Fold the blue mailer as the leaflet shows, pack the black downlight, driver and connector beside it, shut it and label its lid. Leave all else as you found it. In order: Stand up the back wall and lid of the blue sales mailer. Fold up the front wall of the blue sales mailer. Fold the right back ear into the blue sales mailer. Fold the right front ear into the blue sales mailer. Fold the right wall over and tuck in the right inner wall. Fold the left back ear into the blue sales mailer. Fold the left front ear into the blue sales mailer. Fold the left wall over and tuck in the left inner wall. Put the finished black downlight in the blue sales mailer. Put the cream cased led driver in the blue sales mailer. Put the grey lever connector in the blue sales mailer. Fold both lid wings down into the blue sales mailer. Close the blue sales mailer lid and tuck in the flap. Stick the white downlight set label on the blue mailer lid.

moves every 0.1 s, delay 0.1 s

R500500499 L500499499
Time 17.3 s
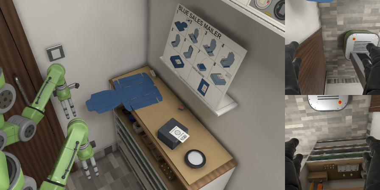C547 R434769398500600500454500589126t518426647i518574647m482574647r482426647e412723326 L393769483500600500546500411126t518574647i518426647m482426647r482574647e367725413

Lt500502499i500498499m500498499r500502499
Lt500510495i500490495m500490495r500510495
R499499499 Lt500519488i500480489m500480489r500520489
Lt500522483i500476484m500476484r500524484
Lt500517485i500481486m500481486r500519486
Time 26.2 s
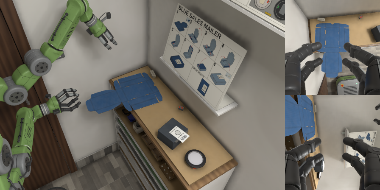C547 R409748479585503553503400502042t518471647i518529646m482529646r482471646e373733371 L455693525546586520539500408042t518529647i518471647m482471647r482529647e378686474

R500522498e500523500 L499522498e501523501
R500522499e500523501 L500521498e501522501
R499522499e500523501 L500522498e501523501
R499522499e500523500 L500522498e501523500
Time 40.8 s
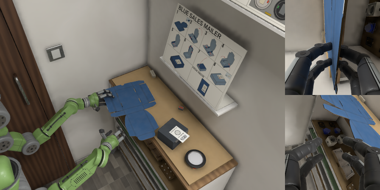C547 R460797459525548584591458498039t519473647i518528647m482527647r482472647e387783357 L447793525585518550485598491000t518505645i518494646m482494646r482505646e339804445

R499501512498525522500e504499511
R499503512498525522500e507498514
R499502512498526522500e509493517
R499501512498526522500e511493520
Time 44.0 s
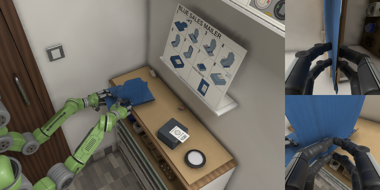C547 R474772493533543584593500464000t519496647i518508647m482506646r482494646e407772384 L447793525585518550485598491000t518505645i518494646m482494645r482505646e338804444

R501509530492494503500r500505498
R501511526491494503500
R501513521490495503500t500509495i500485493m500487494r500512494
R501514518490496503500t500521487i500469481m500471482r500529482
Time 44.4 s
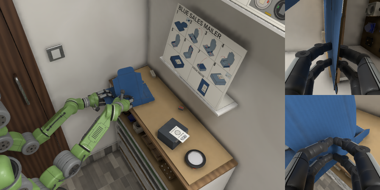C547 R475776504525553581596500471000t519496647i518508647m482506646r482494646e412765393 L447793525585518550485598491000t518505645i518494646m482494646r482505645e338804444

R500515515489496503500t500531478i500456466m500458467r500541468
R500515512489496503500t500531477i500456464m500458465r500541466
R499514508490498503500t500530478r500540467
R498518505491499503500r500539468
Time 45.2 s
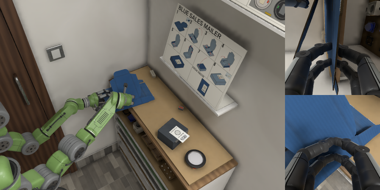C547 R475782510518570569597499476000t519497645i518507646m482507645r482498643e419750405 L447793525585518550484598492000t518505645i518494646m482494645r482505645e339803444

Rt500501498i500495497m500495498r500499500 Lm500540469r500460469
Rt500499499i500499499m500498500r500496502
Rm500498500r500496502
Rm500498500
Rm500499500r500495502
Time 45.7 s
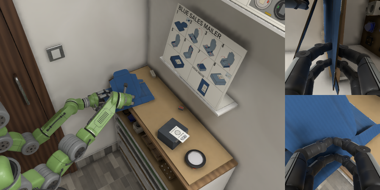C547 R475782510517570569597499476000t519494645i518507646m482508644r482497642e419750406 L447793525584518550484598492000t518505645i518494646m482494645r482505645e339804444

R498517501
Ri500498499
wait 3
Rt500502500i500497499m500499501
Rr500494504
Rr500494503
Rt500502499
R496513500500501501500
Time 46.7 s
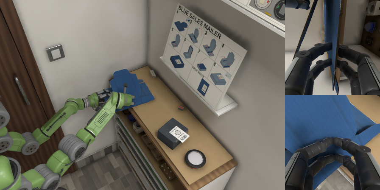C547 R475782510518570569597499476000t519494646i518507646m482509644r482497641e419750406 L447793525584518550484598492000t518505645i518494646m482494645r482505645e338804444

R489500491505507499500t500502499
R480485480509513497500
R473473470510519497500
R470469465508522497500m500497499r500498502e462525472 Le501498501
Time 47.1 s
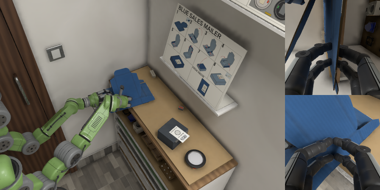C547 R470779505527565571594499465000t519494645i518507646m482509645r482493643e413757400 L447793525585518550485598491000t518505645i518494646m482494646r482505645e338804444

R468477465505523498500m500497499r500501501 L500499497
R469483468502523499500m500496499r500503500 L501499496500500500500
R472487472500521500500 L504500493500499500500
R476490476499517501500t500499501i500499501m500502502r500497502 L505500489500498500500
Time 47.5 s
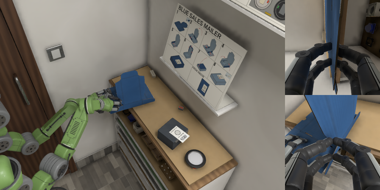C547 R458770491550560562578500438000t519494645i518507646m482507645r482493644e398764390 L447792524585517550485598491000t518505645i518494646m482494646r482505645e338803444

R482493478499513502500m500501502r500498502 L507500483500498500500
R490494479498510502500 L509499479500498500500
R500496478m500498501r500502501 L512499475500497500500
R508498478499503501500t500501500m500497500r500503500 L513499472500496500500
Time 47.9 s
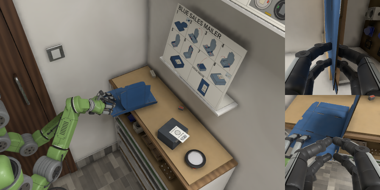C547 R453768483558563552567500426000t519493647i518507647m482508647r482491646e392764386 L450792518583517553485598491000t518505645i518494646m482494646r482505645e338803442

R513499477499501501500r500504500 L514500469500496500500
R515498478499500502500t500510494i500482491m500483491r500516492 L514499469500496500500
R515499478t500522485i500466476m500467477r500532478 L514499469500496500500
R515499479499501501500t500525483i500463472m500463472r500535473 L514499470500496500500
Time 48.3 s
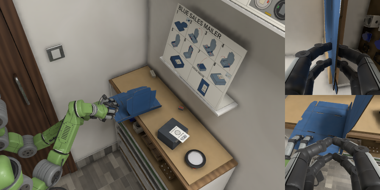C547 R458768474557564551566500425000t519494646i518505646m482505646r482494646e393765382 L456792506580517558486599490000t518505645i518494646m482494646r482505645e338803440

R515499481498501501500t500518489i500472481m500472481r500526482 L514500471500497500500
R516498485498501502500t500510494i500481489m500482489r500517490 L513500473500497500500
R518499492497502503500t500503497i500491495m500492495r500507496 L511500475500497500500
R520498501497503504500t500498499i500499499m500500499r500500499 L510499478500497500500
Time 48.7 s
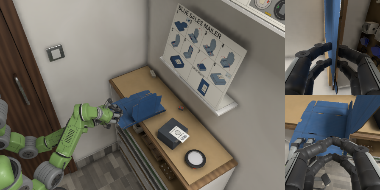C547 R465768467556567549565500424000t519494645i518504646m482504645r482494645e395764379 L462792495577517562486599490000t518505645i518494646m482494646r482505645e342804438

R523498515496505505500r500499499e510490510 L507500485499498500500e509503498
R524497525495507506500 L504499491
R516497521496505505500t500501500 L501500496
Rr500502500 L500499498500500500500
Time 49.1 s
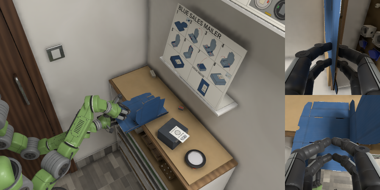C547 R475767475554574540559500419000t519491644i518505646m482506645r482492645e404754391 L465793489575517564487598489000t518505645i518494646m482494646r482505645e345804437

R499500500500500500500
R498498498t500513494i500482490m500482490r500518491
Rt500508496i500489494m500489494r500512494
R502502501t499500500i500499500m500499500r500501500
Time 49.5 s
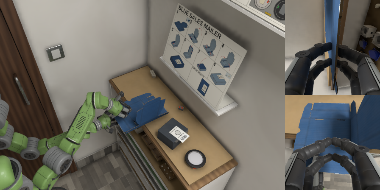C547 R475767475554574539559500419000t519493644i518504645m482504644r482493644e404754391 L465792489575517564487599489000t518505645i518494646m482494646r482505645e345804437

R517511510499500502500t500499500i500500501
R532521520498500504500m500499500r500500499
R539526524497500504500i500499499r500501499
R539527523497500504500t500512494i500482489m500483490r500517490e531491527 Le501499500
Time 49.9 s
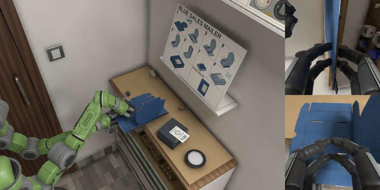C547 R486775482551578537559500419000t519491645i518505646m482506645r482492645e412750399 L465793489575517564487598489000t518505645i518494646m482494646r482505645e345804437

R534524520498500503500t500524485i500468475m500468476r500532477e528492524
R529522517499500502500t500526482i500465471m500465471r500536472e525493520 Le501499500
R523521514499499502500t500519488i500473481m500473481r500527482e521494516 Le501498500
R518519510t500511493i500482489m500482489r500518490
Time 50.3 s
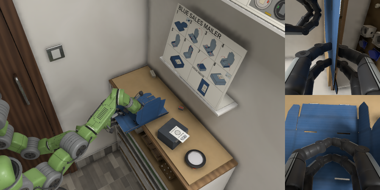C547 R497784489547581534559499419000t519494643i518503644m482503643r482494643e420747406 L465793489575517564487598489000t518505645i518494646m482494646r482505645e345804437

R511517505t500504497i500491495m500492495r500509495
R503515501t500497501i500501501m500501501r500499501
R499513499500500500500t500496501i500504502m500504502r500496502
R499513499
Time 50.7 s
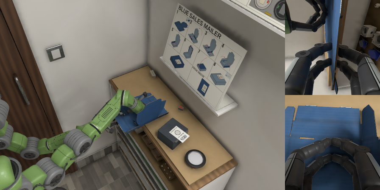C547 R501788491547581535559500420000t519491644i518505645m482504642r482493642e424746409 L465793489575517564486598489000t518505645i518494646m482494646r482505645e345804437

Rt500504498i500494497m500497499r500503499
Rt500518490i500475483m500481487r500519487
R500513498t500529482i500462469m500469474r500532475
Rt500524485i500467474m500470477r500530478
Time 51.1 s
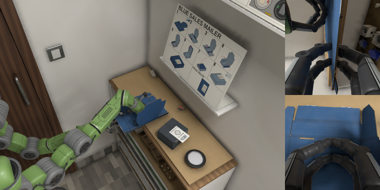C547 R501788492547581535559500420000t519494642i518503643m482504640r482494640e425746409 L465793489575517564486598489000t518505645i518494646m482494646r482505645e345804437

Rt499517490i500475483m500478487r500521487
Rt499510494i500483490m500486494r500513494 Lt500478486i500531479m500531480r500470481
Rt500503498i500492496m500494500r500505500 Lt500493497i500510496m500510496r500490496
Rt500496501i500502501m500504504r500496504 Lt500501500i500499500m500499500r500501500
Rt500496501i500504502m500505504r500495504 Lt500501500i500499500
Rt500497501i500503502m500505504r500496504 Lt500501499i500499499m500499499r500501499
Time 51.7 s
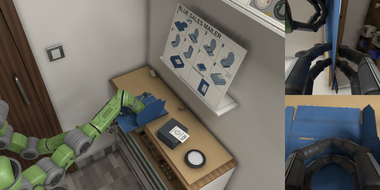C547 R501788492547581535559500420000t519491643i518505644m482504641r482493641e425746409 L465792489575517564487598489000t518508646i518493646m482492646r482507646e345804437

Rt500507498i500491496m500495499r500505499 Lt500501499i500498499m500499499r500501499
Rt500520490i500473482m500480487r500520488 Lt500506500i500493500m500493500r500506500
Rt500529481i500462468m500468473r500533474 Lt500513500i500488500m500488500r500514500
Rt500521487i500470478m500474482r500526482 Lt500512501i500489501m500489501r500515500
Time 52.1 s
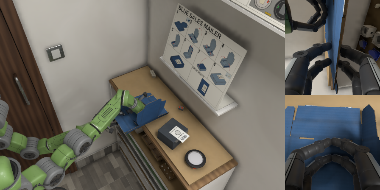C547 R501788492547581535559500420000t519493643i518504644m482504641r482493641e425746409 L465792489575517564487598489005t518511646i518490646m482490646r482510646e345804437

Rt500513492i500479486m500483491r500518491 Lt500506501r500509501
Rt500506496i500487493m500491497r500509497 Lr500502501
Rt500499500i500497499m500500503r500501503
Rt500496502i500503502m500505505r500495505
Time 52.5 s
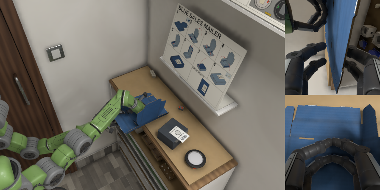C547 R501788492547581535559500420000t519494642i518504644m482504640r482494640e425746410 L465792489575517564487598489026t518521647i518480646m482480646r482523647e345804437

hold
Rt500498501
Rt500513493i500482489m500487493r500513493
Rt500525485i500466475m500473480r500527481 L500501502500502500500
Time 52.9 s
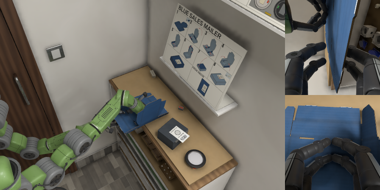C547 R501788492547581535559500420001t519490644i518506645m482505642r482493642e425746409 L465792489575517564487598489026t518521647i518480646m482479647r482521647e345804437

Rt500528481i500463468m500467472r500533473 L498501507500507501500
Rt500520487i500471478m500475482r500526483 L496501513500513501500
Rt500513492i500479486m500483491r500518491 L494499516500517500500
Rt500506496i500487493m500491497r500509497 L493499517500518499500
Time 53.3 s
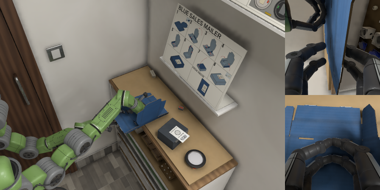C547 R501788492547581535559500420000t519494642i518504643m482504639r482494639e425746409 L464793492582518554484598490026t518521647i518480646m482479647r482521647e341803438

Rt500499500i500497499m500499502r500501502 L494499517500517499500
Rt500496502i500504502m500505505r500495505 L494499517500517500500
L495499517500517500500
Ri500502502 L495499518500517500500
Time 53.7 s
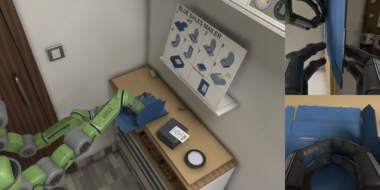C547 R501788492547581535559500420000t519491643i518505644m482505641r482493641e425746409 L462793498592518535483598493026t518521647i518480646m482479647r482521647e339803441

Rt500513494i500482490m500487494r500513494 L494500520499516501500
Rt500525485i500465475m500473480r500527481 L493499522498515501500
Rt500528481i500463467m500467472r500533473 L491500524497513502500
Rt500520487i500470477m500474482r500526482 L490499527496512502500
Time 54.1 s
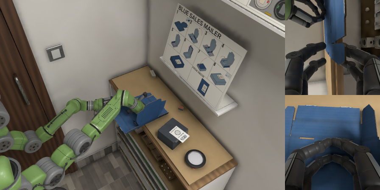C547 R501788492547581535559500420000t519494642i518504644m482504640r482494640e425746409 L458793507597519512481598496026t518521647i518479646m482479647r482521647e344802450

Rt500513492i500478486m500483491r500518491 L487499532495510503500
Rt500506496i500487493m500491497r500510497 L487499532495508504500
Rt500499500i500497499m500499502r500501502 L491499521
Rt500495502i500504502m500505505r500495505 L497499507499501502500
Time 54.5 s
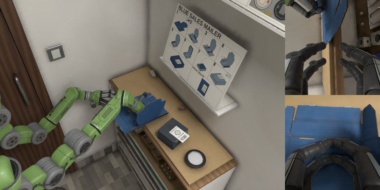C547 R501788492547581535559500420000t519494642i518504644m482504640r482494640e425746409 L454793518597523499477597493026t518521647i518479646m482479647r482521647e347798460

hold
Rt500498501i500502501
Rt500514494i500482490m500487494r500513494
Rt500526485i500466475m500473480r500527481
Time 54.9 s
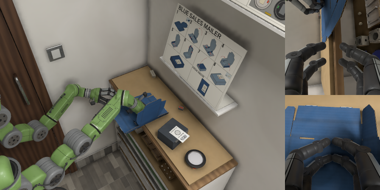C547 R501788492547581535559500420002t519489644i518507645m482505642r482493642e425746409 L453792520597524498476597492026t518521647i518479646m482479647r482521647e347797462

Rt500528481i500463468m500467472r500533473 L502501500
Rt500520487i500470478m500475482r500526483
Rt500513492i500478486m500483491r500518491 L501500499
Rt500506496i500487493m500491497r500510497
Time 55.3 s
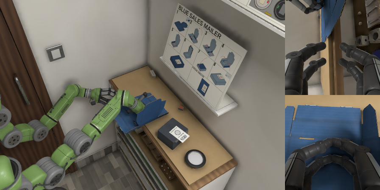C547 R501788492547581535559500420000t519494642i518504644m482504640r482494640e425746409 L453793520597524498476597492026t518521647i518479646m482479647r482521647e348797462

Rt500499500i500497499m500499502r500501502
Rt500496502i500504502m500505505r500495505
hold
hold
Rt500508497i500488495m500493498r500506498
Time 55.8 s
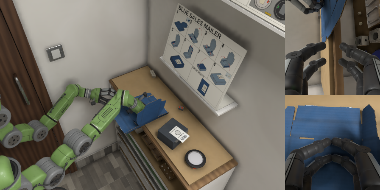C547 R501788492547581535559500420000t519490644i518506645m482505641r482493641e425746409 L453793520597524498476597492026t518521647i518479646m482479647r482521647e348797462

Rt500521489i500471481m500478486r500522486 L501502499493499500500t500495500i500505500m500505500r500495500
Rt500529480i500462467m500467472r500533473 L500505499480495501500
Rt500522486i500469476m500473480r500527481 L499508500470492502500t500495500i500505500m500505500r500494500
Rt500515491i500478485m500481490r500518490 L499508499467491502500t500495500i500505500m500505500r500494500
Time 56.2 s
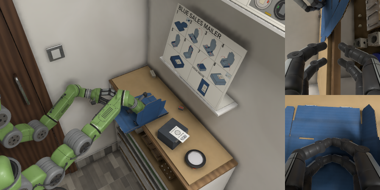C547 R501788492547581535559500420000t519494642i518503643m482504639r482494639e425746409 L453794520597524498476593474017t518517647i518483647m482483647r482517647e347797461

Rt500508496i500486493m500490497r500510497 L499508499467492502500t500495500i500505500m500505500r500494500
Rt500501499i500496498m500498502r500502502 L499508499467492502500t500495500i500505500m500505500r500494500
Rt500495502i500503502m500505505r500495505 L499508500467491502500t500495500i500505500m500505500r500494500
Rt500496501 L500508499467491502500t500495500i500505500m500505500r500494500
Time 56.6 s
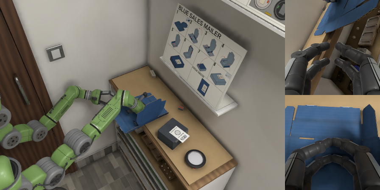C547 R501788492547581535559500420000t519493643i518504644m482504640r482494640e425746409 L453797520597525497479574436007t518511647i518488647m482488647r482511647e347797461

L500509499467491502500t500495500i500505500m500505500r500494500
Rt500512494i500484490m500489494r500512494 L501508499468491501500t500496500i500505500m500505500
Rt500525486i500467476m500474481r500526482 L502507498470492501500t500491496i500512494m500513494r500487494
Rt500528481i500463468m500467472r500533473 L505506495474493501500t500480489i500529483m500529483r500471482
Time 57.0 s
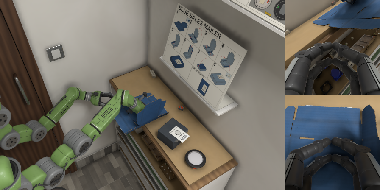C547 R501788492547581535559500420000t519492642i518503644m482505641r482493641e425746409 L452801520597525498490531405000t518506647i518493647m482493647r482506648e346796460

Rt500521487i500470478m500474482r500526482 L508503492479495501500t500485492i500521489m500521489r500479488
Rt500514492i500478486m500482490r500518491 L512501489484496501500t500493496i500511495m500511495r500489494
Rt500507496i500487493m500490497r500510497 L514496487490497501500t500498499i500504498m500504498r500495498
Rt500500499i500496499m500498502r500502502 L516491486495499501500i500504498m500504498r500495498
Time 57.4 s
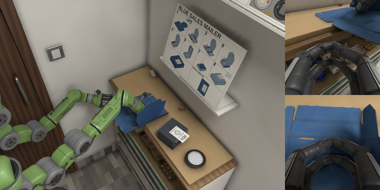C547 R501788492547581535559500420000t519494642i518504643m482504639r482494639e425746409 L456802517597526497497503400000t518505646i518494646m482494646r482505647e347795459

Rt500495502i500503502m500505505r500495505 L515486487i500504498m500504498r500495497
L515482489t500497498e508498501
L515480490500501501500t500498498
Rt500512495i500484491m500488494r500511495 L517478491501502503500i500505498m500504498r500495498
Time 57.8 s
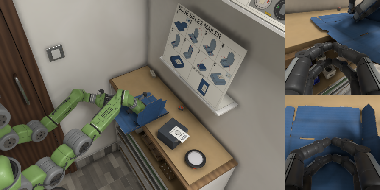C547 R501788492547581535559500420001t519489644i518506645m482506642r482493642e425746410 L461796513597526496496500400000t518504646i518492647m482493646r482506646e350794459

Rt499525486i500468476m500473481r500526482 L518478493502504506500i500505498
Rt499529481i500463468m500466472r500533473 L517477496502506508500r500496498
Rt500521486i500470477m500473481r500526482 L516478498501508510500t500498499i500504498
R498511498t500514491i500478485m500481489r500518490 L516481499502508511500
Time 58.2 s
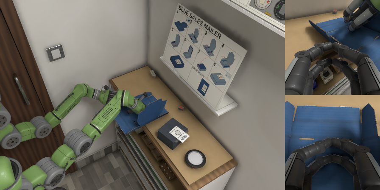C547 R501788492547581535559500420000t518494642i518503643m482504640r482495640e425746409 L467789510594532491491501400000t518505646i518493646m482493646r482506646e356788463

Rt500507496i500487493m500489497r500510497 L516484497503508513500
Rt500501500i500496499m500498502r500501502 L516487493503507514500t500498499
Rt500496502i500504503m500505505r500494505 L516489490503505514500
Ri500504502r500495504 L515495487503503513500m500504498
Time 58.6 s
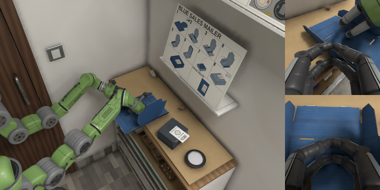C547 R501788492547581535559500420000t518492643i518504644m482505641r482494640e425746409 L474783509586548482479501402000t518506646i518493646m482493646r482506646e366776470

Ri500502501 L514500485503501512500
Rt500512494i500483490m500488494r500511495 L512506484502500512500m500503498
Rt500525486i500467476m500474482r500526483 L511509484502500511500
Rt500528481i500463468m500467473r500533474 L510513486503500510500r500498499
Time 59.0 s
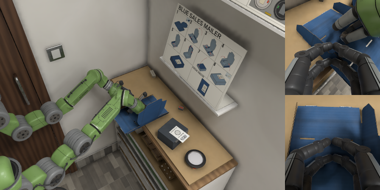C547 R501788492547581535559500420000t519493643i518503644m482505641r482493641e425746410 L479783503574565482476500403000t518506646i518493646m482492646r482504645e376767470

Rt500521486i500470477m500474481r500527482 L508513489502500507500
Rt500514491i500478485m500482489r500519490 L506512493
Rt500507495i500486492m500490496r500510496 Lr500503502
Rt500500499i500496498m500498501r500502501 L504511495m500507498
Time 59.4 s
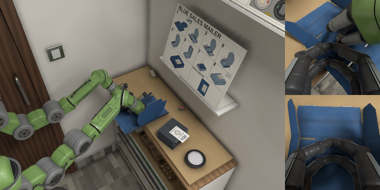C547 R501788492547581535559500420000t519494642i518504644m482504640r482494640e425746410 L480784501569571484477501403000t518506646i518493646m482489646r482500642e378765469

Rt500495502i500504502m500505505r500495505 Lt500498499
hold
Rt500498501 Lm500507498r500504502
Rt500512494i500483491m500488494r500511494 Li500503499m500506498
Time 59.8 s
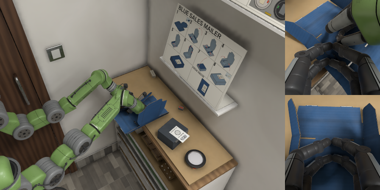C547 R500788492547581535559500420002t519489644i518507645m482505642r482493642e425746410 L481784501569571484477501403000t518506646i518493646m482488646r482500642e378765469

Rt500525486i500467476m500474481r500526482
Rt500528481i500463468m500467472r500533473
Rt500521487i500470477m500474481r500526482 Lr500505503
Rt500514492i500478486m500482490r500519490
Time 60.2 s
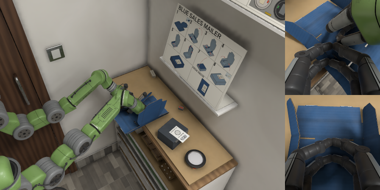C547 R501788492547581535559500420000t519494642i518503643m482504640r482494640e425746410 L481784501569571484477501403000t518506646i518493646m482488646r482500642e378765469

Rt500507496i500486492m500490496r500510496 Lm500506499
Rt500500499i500496499m500498502r500502502
Rt500495502i500503502m500505505r500495505
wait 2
Rt500513494i500482490m500487493r500513494 Lr500506503
